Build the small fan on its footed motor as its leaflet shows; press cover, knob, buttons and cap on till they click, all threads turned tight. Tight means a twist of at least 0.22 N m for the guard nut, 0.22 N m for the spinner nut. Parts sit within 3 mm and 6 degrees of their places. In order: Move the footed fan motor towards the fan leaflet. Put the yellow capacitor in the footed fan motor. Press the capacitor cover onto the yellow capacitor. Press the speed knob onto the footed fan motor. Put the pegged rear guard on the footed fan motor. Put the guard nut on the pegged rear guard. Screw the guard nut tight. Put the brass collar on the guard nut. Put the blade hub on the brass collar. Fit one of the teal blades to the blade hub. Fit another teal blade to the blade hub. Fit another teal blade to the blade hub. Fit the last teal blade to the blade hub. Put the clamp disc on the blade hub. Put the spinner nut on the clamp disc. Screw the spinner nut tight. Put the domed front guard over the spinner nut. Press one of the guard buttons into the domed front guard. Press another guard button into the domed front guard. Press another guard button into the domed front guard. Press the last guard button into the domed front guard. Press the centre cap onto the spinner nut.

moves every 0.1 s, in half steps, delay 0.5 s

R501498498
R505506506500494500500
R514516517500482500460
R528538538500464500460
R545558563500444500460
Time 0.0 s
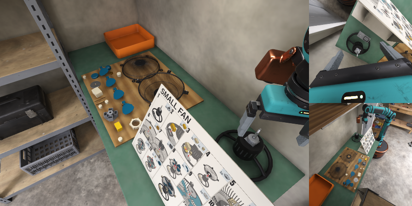C548 R562587301500600500403500522110

R558576581500426500480
R566590595500412500500
R564588590502414501500
R556580574502424501500
R542566553502444501500
R528556536
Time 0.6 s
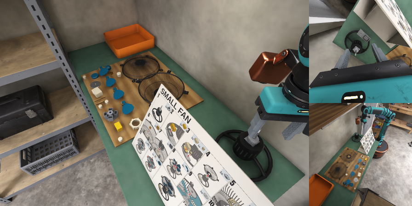C548 R565592306500600500400500507057

R516542522501486498500
R507524511
hold
hold
hold
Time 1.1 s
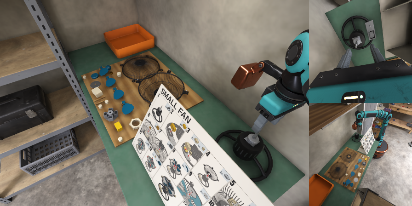C548 R577608322499600500410499456056

R501498498
hold
R501496496
hold
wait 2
R499500497
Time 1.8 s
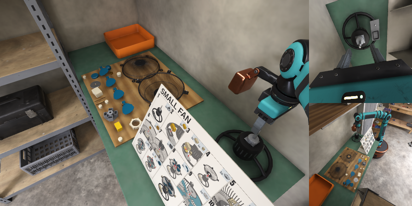C548 R579614326500600500413500450056

R499510497
R499526497
R501548498
R500564500
R500576500
R498576499
R499566497
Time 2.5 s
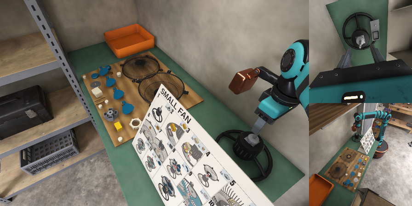C548 R579614325500600500413500450056

R499552497
R501532498
hold
R501504498
hold
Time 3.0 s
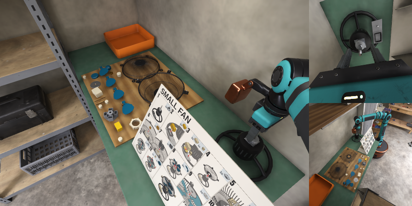C548 R579626326500600500413500450056

R499498497500500500460
R499498497500500500460
R499498497500500500460
R499498497500500500490
R499498497500500500490
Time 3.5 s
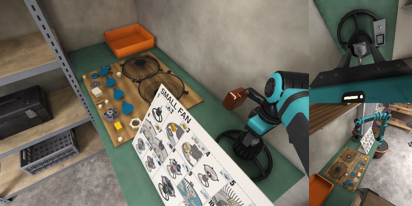C548 R579633326500600500413500450056

R499498497500500500490
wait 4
R499486497
R499476497
R498464499
R496452501
R495450503502504501500
R492446504502508501500
R491458508502514501500
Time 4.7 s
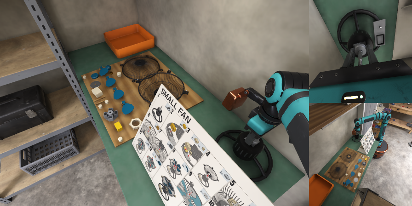C548 R579633325500600500413500450034

R488466513500522500500
R481478519502530501500
R475484526500538500500
R469486532500546500500
R464484539500552500500
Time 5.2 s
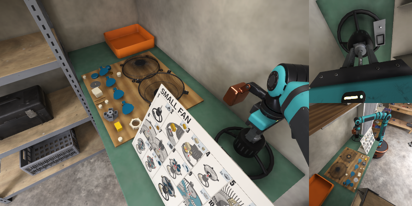C548 R579628326500600500412500452034

R458486545502558501500
R456486547502562501500
R455486549500564500500
R455486549500566500500
R455486549500566500500
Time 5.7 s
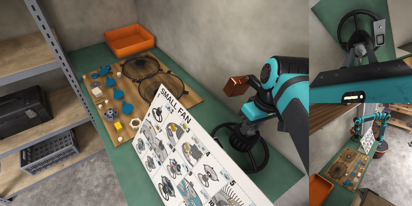C548 R575626331500600500403500475034

R455486551500566500500
R455486549500566500500
R455486549500564500500
R457488549500562500500
R458486545500560500500
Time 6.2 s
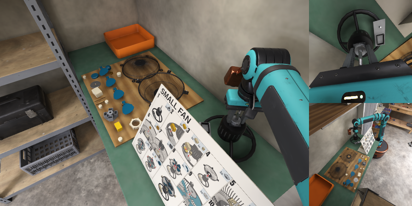C548 R566626341500600500402500518034

R464486541500556500500
R468486536500548500500
R474486528500540500500
R481488519500532500500
R487492515502524501500
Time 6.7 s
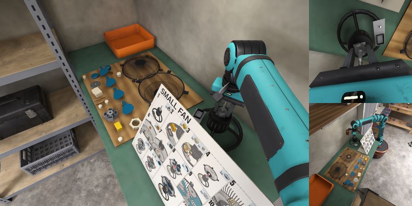C548 R557626351500600500419500559034

R491494510502516501500
R492502506
R495510503500504500500
R498514499
R501514498
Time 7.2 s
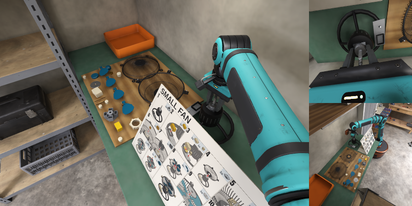C548 R552626358500600500442500581034

R501510498
R501508496
hold
R501494498
hold
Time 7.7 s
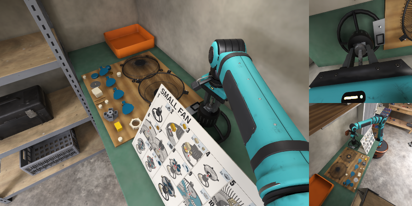C548 R550630359500600500446500584034

hold
R501498498500500500517
hold
hold
hold
R503502499
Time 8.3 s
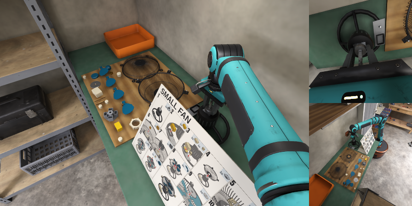C548 R550633359500600500446500584034

hold
hold
hold
R501480498
R501460498
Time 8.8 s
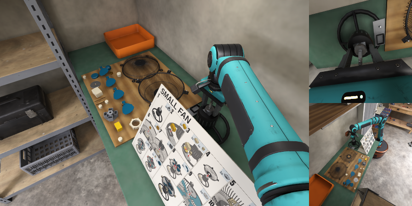C548 R550633359500600500446500584051

R501426498
R501402496
R504394487500498500500
R507404473500496500500
R514432442500488500500
R522458411500482500500
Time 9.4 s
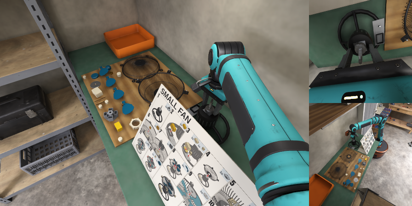C548 R550630359500600500446500584051

R530480379500474500500
R537488358500470500500
R540494347500468500500
R541496343500468500500
R540498341500468500500
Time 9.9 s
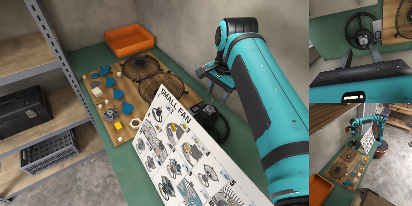C548 R552613355500600500443500582051

R540498341500468500500
R540496343500466500500
R540496343500466500500
R540496343498466499500
R540498341498468499500
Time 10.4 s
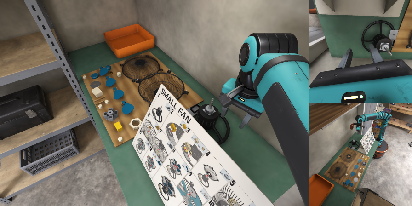C548 R558612327500600500428500569051

R538498340499468497500
R538498342501468498500
R538496342501468498500
R539496344500468500500
R537498352498470499500
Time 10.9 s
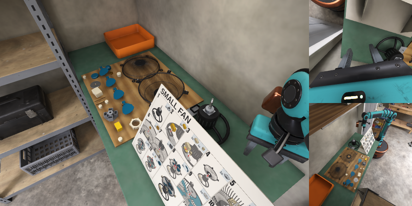C548 R566611297499600500414499551051

R533498364498472499500
R526498391498478499500
R519498420498484499500
R511498453498490499500
R505498477
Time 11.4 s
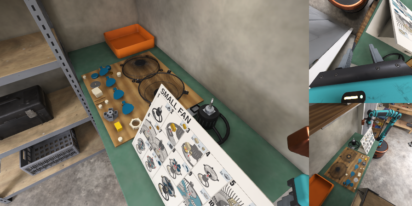C548 R574611266500600501405499531051

hold
hold
hold
hold
B497504495
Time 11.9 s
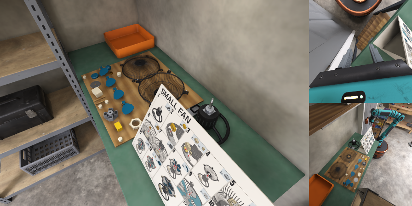C548 R578611248499600500402499519051

B493512487
B488522476
B483532467
B478540458
B475548450
B472554442
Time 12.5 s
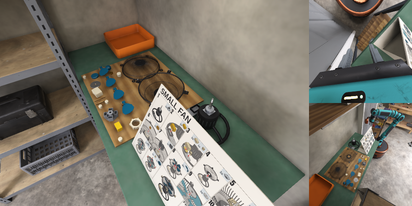C548 R578611247499600500402500519051

B470560437
B468564433
B467566431
B467567430
B467566430
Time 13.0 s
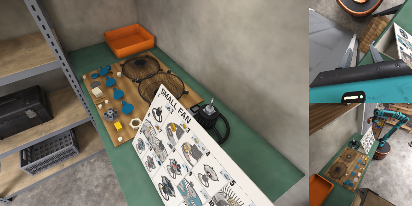C548 R570611236499600500405500532051

B468564433
B470559437
B472554442
B475548449
B478541457
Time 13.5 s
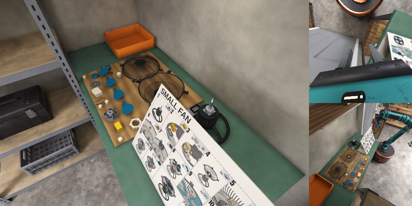C548 R553611221500600500416500553051

B483532466
B488522475
B493512486
B497506495
B500506499
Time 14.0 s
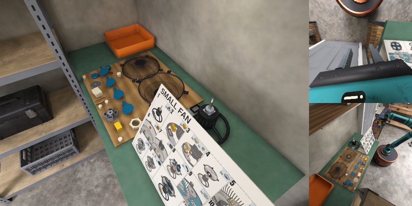C548 R535611210500600500428500569051

B502511499
B502518498
B503525497
B503532496
B504538496
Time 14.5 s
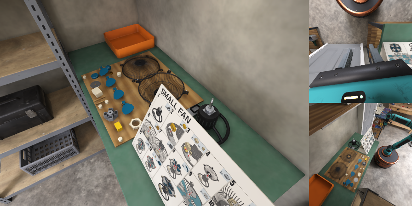C548 R530611208500600500432500574051

B505544495
B506549494
B506555493
B506560493
B507564492
